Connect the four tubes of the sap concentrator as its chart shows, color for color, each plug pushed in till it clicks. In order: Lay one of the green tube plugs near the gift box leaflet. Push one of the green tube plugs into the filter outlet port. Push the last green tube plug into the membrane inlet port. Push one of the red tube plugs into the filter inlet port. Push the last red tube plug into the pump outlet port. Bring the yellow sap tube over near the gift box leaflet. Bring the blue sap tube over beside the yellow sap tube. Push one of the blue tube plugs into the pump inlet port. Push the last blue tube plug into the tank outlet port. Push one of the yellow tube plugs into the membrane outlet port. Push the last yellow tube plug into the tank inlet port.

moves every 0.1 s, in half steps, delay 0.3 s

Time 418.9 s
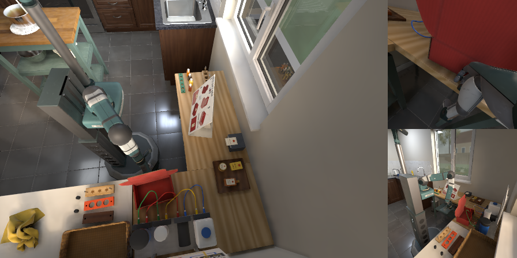C563 R444820321531595510526501403034t515513610i515580610m506544574e425684333

R509498493
R506498495
hold
R503498498i499503500
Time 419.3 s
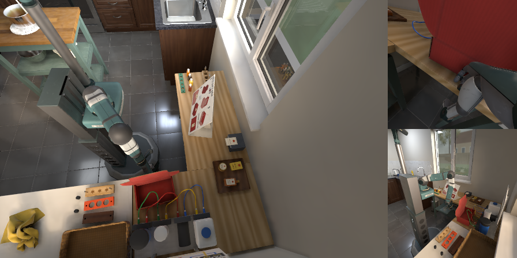C563 R446820320531595510526501404034t515513610i515580611m506544574e425683333

hold
hold
hold
R500498503
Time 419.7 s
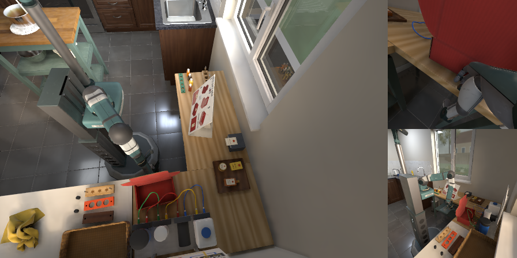C563 R446820319531595510526501404034t515513610i515580611m506544574e425683333

R499498508500498500500i499503499
R499496511
R498496514
R497498515500498500500i500499500
R497498515i500498501
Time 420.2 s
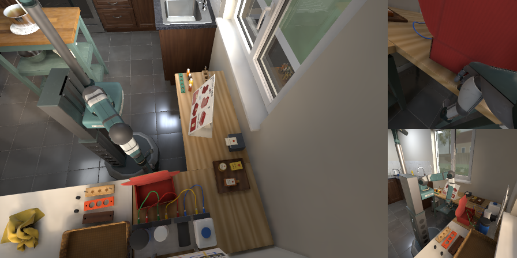C563 R446820321531595510527501404035t515513610i515583610m506544574e426683333

R495498517501498502500
R497498515i500498500
R497498515500498500500
R497498512
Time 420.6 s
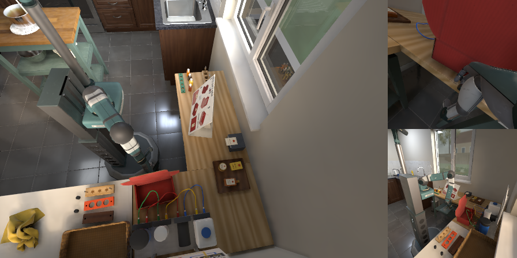C563 R445819324530595511529502404034t515513610i515581611m506544574e427683334

R499500508
R500500503
hold
hold
